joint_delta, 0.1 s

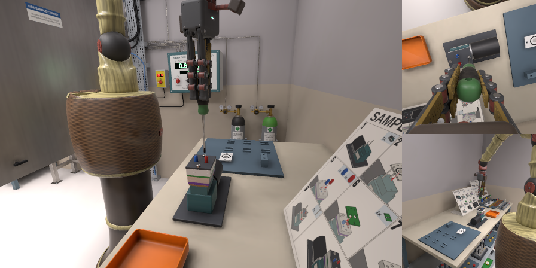R joints 48 5 44 78 0 53 156, 415 -423 303, -1 1 -100, 41 91 1, 30. Torso joints 412. Camera 426 -908 336, -4 96 -28, 100 3 -3

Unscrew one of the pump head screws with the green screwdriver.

R500500502502500495501470
